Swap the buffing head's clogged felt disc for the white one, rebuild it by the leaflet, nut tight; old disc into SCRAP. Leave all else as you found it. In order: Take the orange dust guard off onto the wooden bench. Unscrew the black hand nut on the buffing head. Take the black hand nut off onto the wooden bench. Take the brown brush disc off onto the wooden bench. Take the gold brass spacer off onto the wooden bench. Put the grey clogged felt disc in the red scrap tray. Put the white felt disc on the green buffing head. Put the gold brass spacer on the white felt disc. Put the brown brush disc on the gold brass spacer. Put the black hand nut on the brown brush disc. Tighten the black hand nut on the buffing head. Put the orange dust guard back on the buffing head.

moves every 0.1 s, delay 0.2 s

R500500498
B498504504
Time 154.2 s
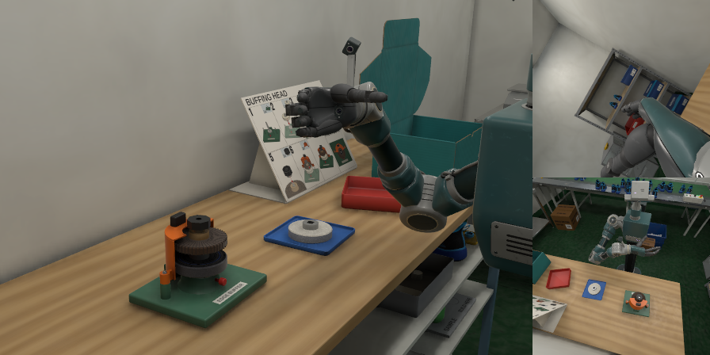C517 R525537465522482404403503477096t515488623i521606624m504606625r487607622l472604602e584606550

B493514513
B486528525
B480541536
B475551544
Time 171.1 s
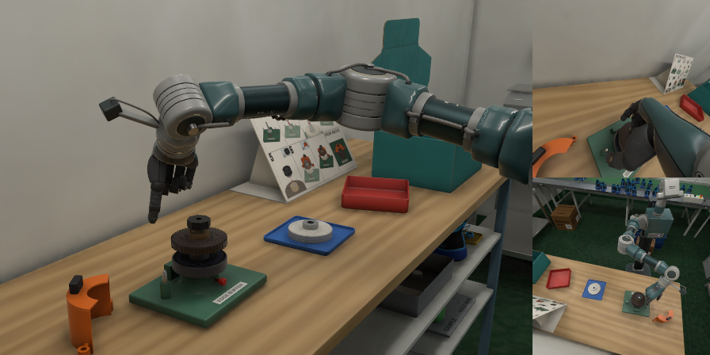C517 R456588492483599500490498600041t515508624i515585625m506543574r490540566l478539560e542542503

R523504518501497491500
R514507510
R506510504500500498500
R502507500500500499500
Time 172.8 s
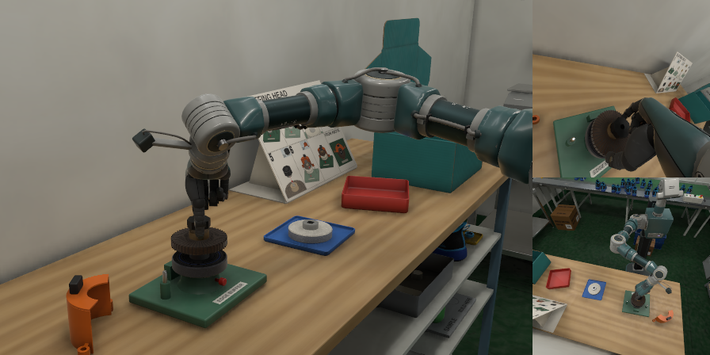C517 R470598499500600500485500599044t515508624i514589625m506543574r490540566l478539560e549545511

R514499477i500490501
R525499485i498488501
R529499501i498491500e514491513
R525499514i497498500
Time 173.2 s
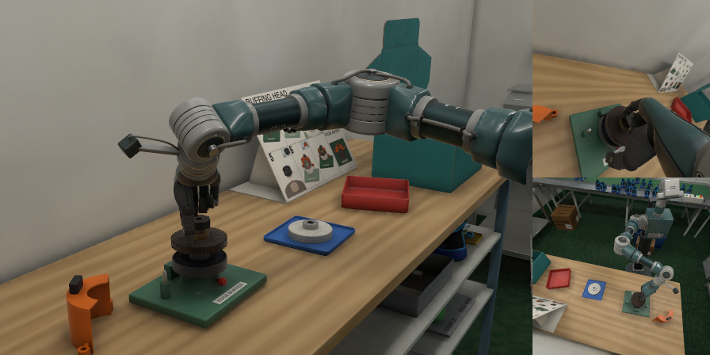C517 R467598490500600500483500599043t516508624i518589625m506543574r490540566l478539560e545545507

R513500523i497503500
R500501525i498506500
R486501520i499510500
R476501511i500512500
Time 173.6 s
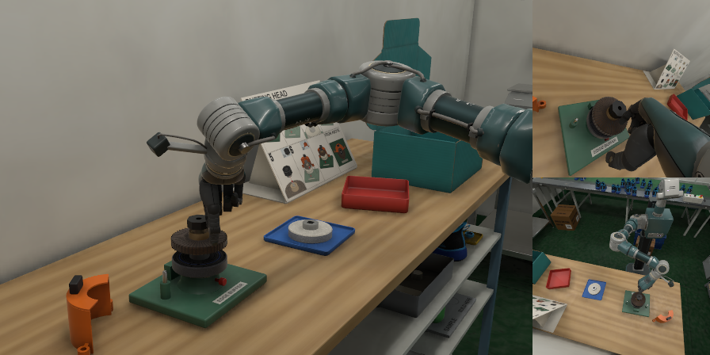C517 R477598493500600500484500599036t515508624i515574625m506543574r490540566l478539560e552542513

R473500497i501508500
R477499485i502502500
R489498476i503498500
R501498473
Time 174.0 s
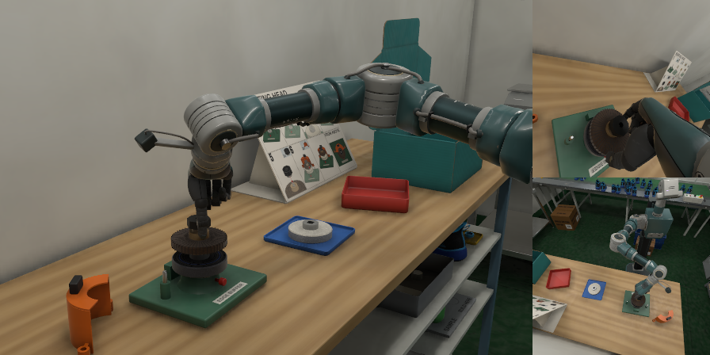C517 R470598499501600500485500599043t515508624i512590625m506543574r490540566l478539560e549543511

R515498478i501491501
R524498486i499488501
R529499501i496489500
R526499514i495496500
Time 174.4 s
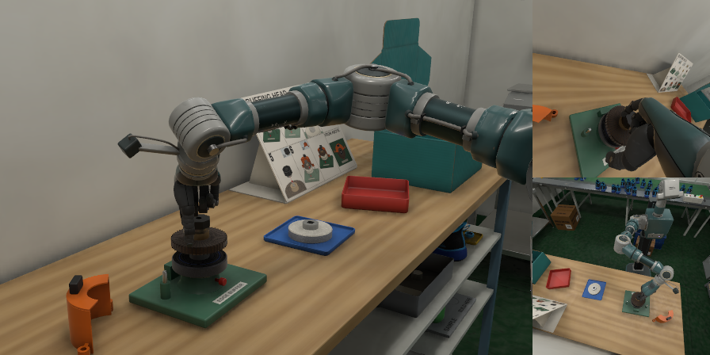C517 R467598490500600500484500599045t515508624i519593625m506543574r490540566l478539560e545542507

R514500524i497502500
R500501526i498507500
R486502521i499510500
R476501511i500512500
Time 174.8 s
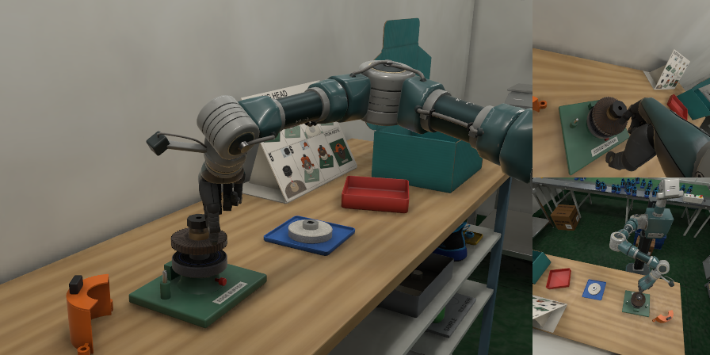C517 R478597494500600500484500599036t515508624i515574625m506543574r490540566l478539560e553542514

R473500497i501508500
R477499485i502503500
R489498476i502498501
R502498474i502496501
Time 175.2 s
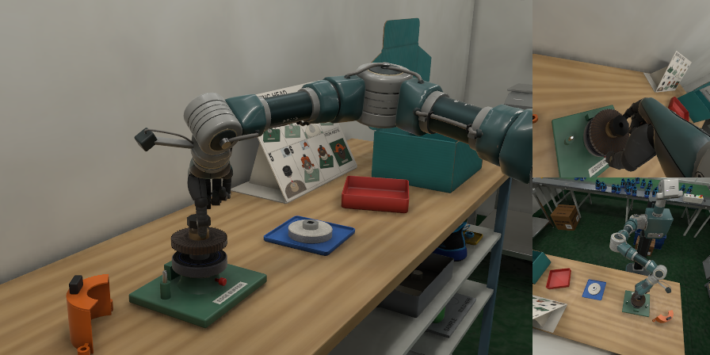C517 R469598498501600500485500599044t515508624i513591625m506543574r490540566l478539560e547543509

R515498478i501492501
R524498486i499489501
R529499500i497489500
R527500514i496496500
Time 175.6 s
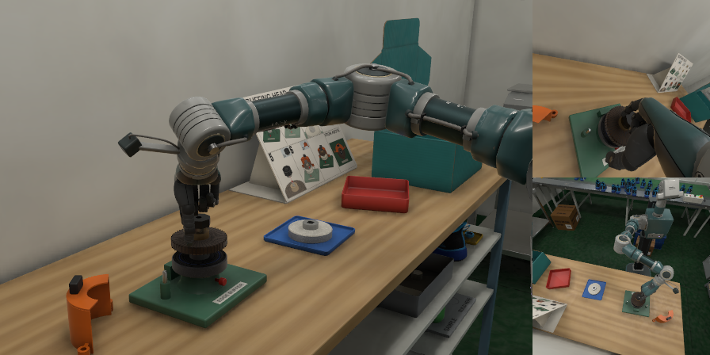C517 R468598489499600500483500599044t515508624i520590626m506543574r490540566l478539560e546542508

R514500524i497502500
R500501526i496507500
R485501521i497511500
R476501512i499512499
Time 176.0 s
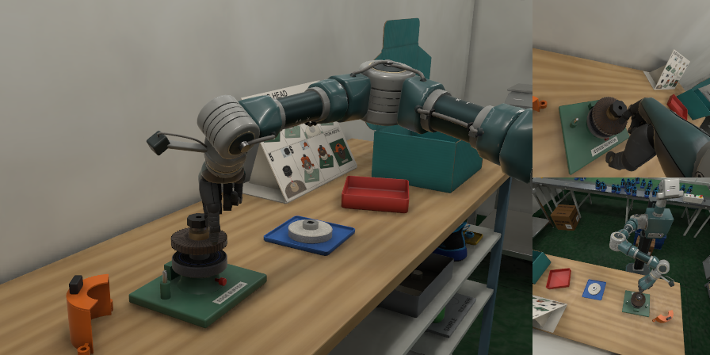C517 R477597493500600500484500599036t515508624i516575625m506543574r490540566l478539560e552542513

R473500497i501508499
R478499485
R489498476
R502498474i502495501
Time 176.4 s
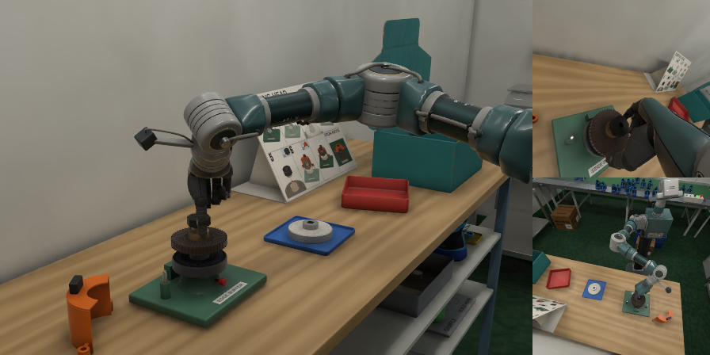C517 R470598499501600500485500599043t515508624i513590624m506543574r490540566l478539560e549543511

R515498478i501491501
R524498486i499487501
R529499500i496488501
R527500514i495495500
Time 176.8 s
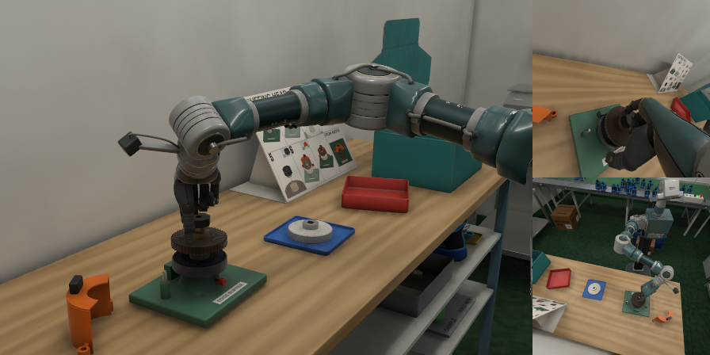C517 R468597489499600500483500599044t516508624i520591625m506543574r490540566l478539560e546542508

R514501524i497502500
R500501526i497506500
R486501521i498510500
R478501514i500511500
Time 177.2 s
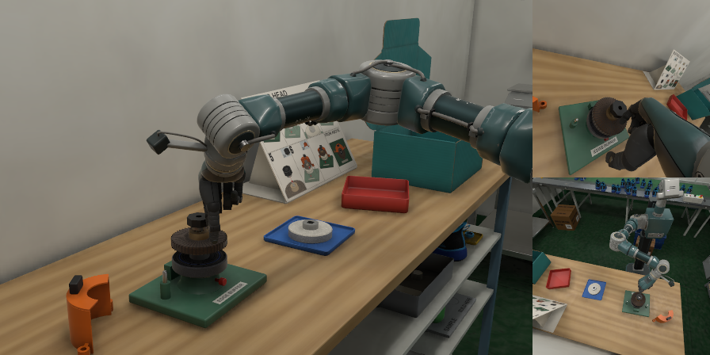C517 R478597494500600500484500599036t515508624i514575625m506543574r490540566l478539560e553542514

R480500510i501508500
R490499509i502503500
R499498507i501500500
Ri501498500
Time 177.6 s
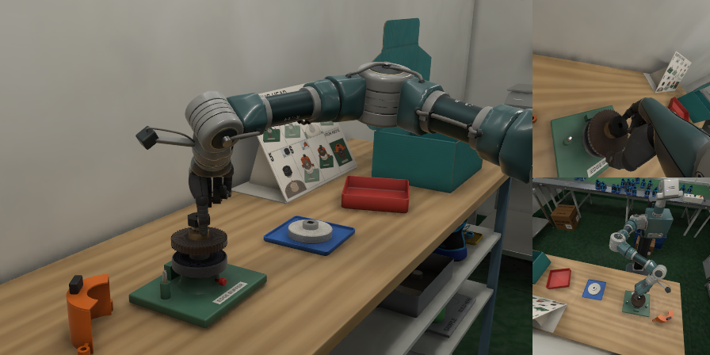C517 R470597501501600500485500599042t515508624i514588625m506543574r490540566l478539560e550543512

hold
hold
R500500499i500499500
hold
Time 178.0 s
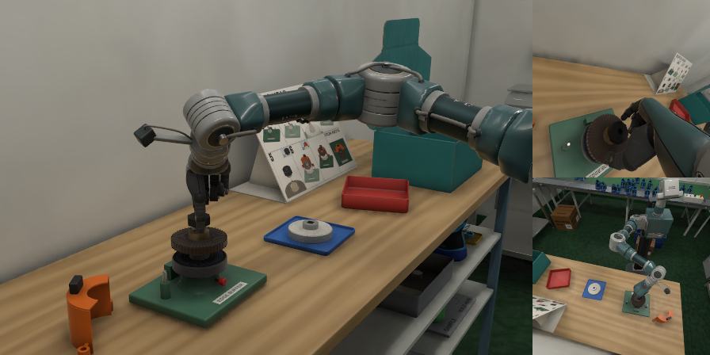C517 R470597503500600500485500599042t515508624i515586625m506543574r490540566l478539560e551542512

R501500499
R501500499
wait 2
R502499493
R501499486
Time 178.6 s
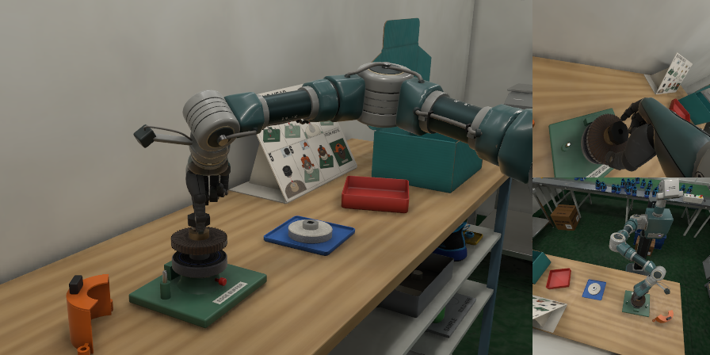C517 R470597503500600500485500599042t515508624i515586625m506543574r490540566l478539560e551543512

R494499481
R486499480
R489499476
R500499473i501493501
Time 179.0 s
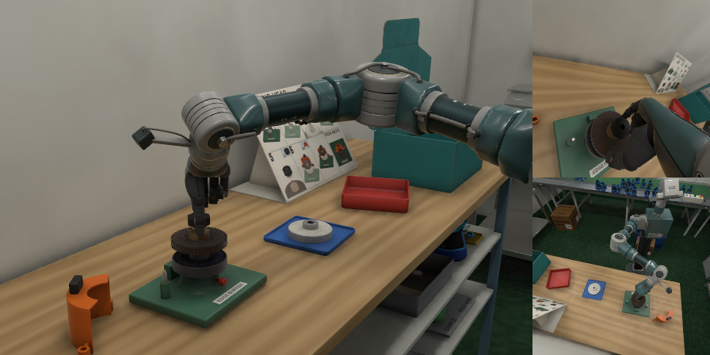C517 R469597498500600500485500599044t515508624i514590625m506543574r490540566l478539560e547543509

R514499477i501490501
R524499483i499488501
R522500486i498491500
R510500486i498498499e496494494
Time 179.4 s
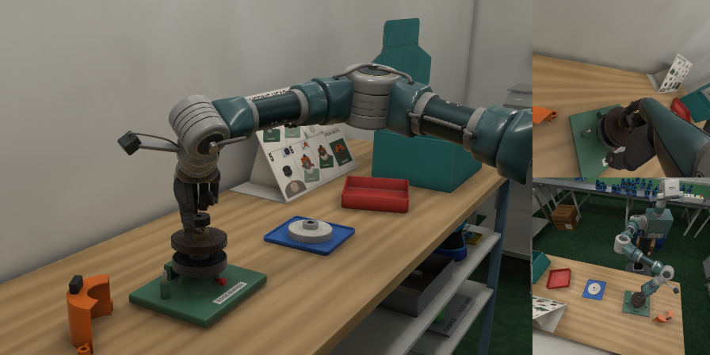C517 R467597490500600500484500599044t516508624i519589626m506543574r490540566l478539560e545542507

R485501494i498502500e488489483
R467500507i499504500e485494480
R470499525i499504500e492502491
R487500537i500503500
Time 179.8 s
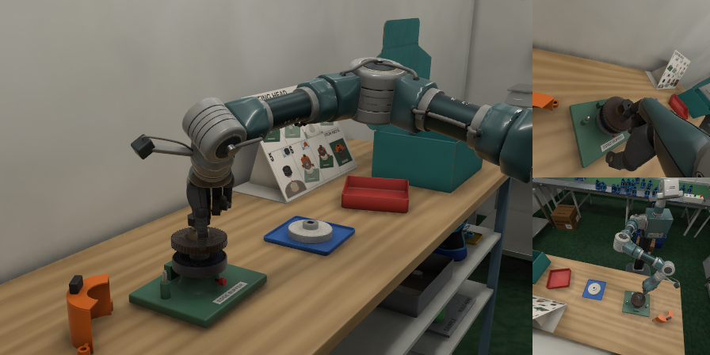C517 R471597486500600500484500599039t515508624i516581625m506543574r490540566l478539560e545539505

R511499539
R527499529
R523498514
R510499503
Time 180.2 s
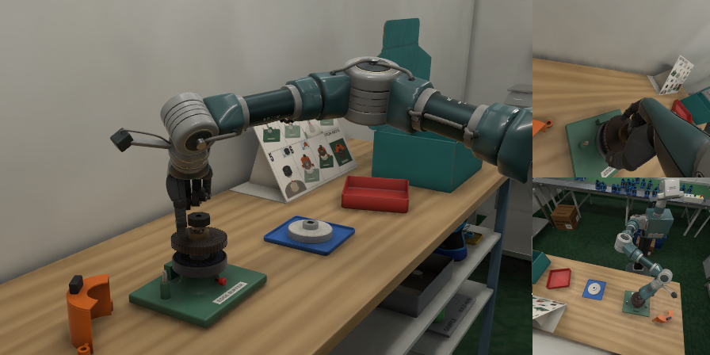C517 R465597499501600500485500599041t516508624i515585626m506543574r490540566l478539560e546540507

hold
hold
hold
hold
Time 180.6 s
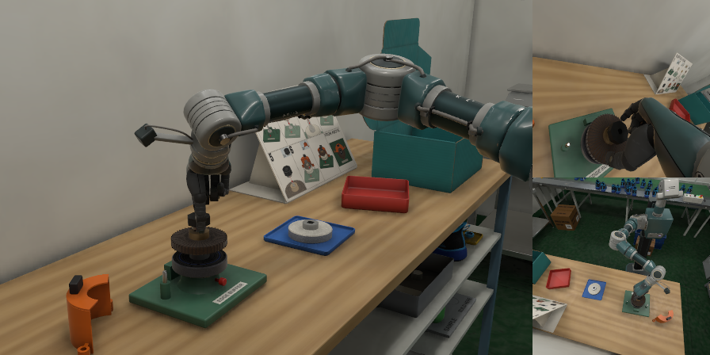C517 R470597503500600500484500599041t515508624i515585626m506543574r490540566l478539560e551539512

hold
R501499499
R501499499
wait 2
R501499500500521500500t500505500i500496500
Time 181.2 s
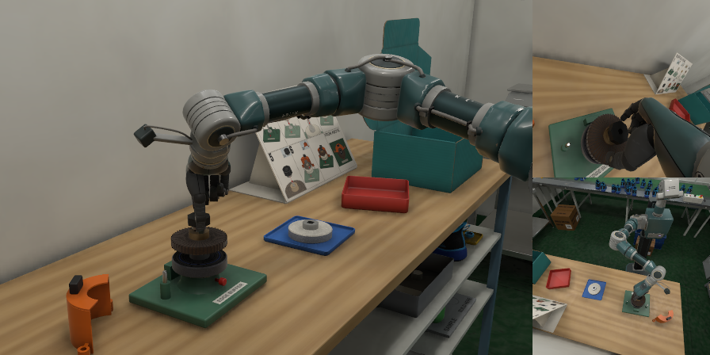C517 R470597503500600500484500599041t515508624i515585626m506543574r490540566l478539560e551539512

R500499500500542499500e471502469
R499501498500552498500t500505500i500496500e467494457
R500500499500550499500t500501500e469492456
R501497500501532500500t500507499i501493499m500500498r500500498l501500499
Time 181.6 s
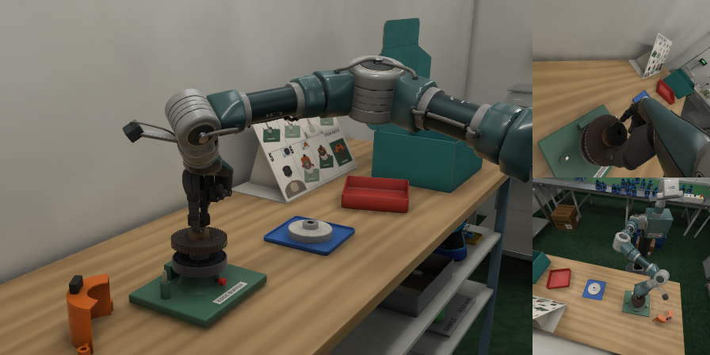C517 R470597503501600499531500595035t516513624i515581626m506543574r490540566l478539560e542539502

Rt500503500i500496500m500501500r501500500l501500500
R502499500500502500500t500504500i500495500m500500501r500500501
Rt499503500i499496500m500500501r500500501
Ri500495500
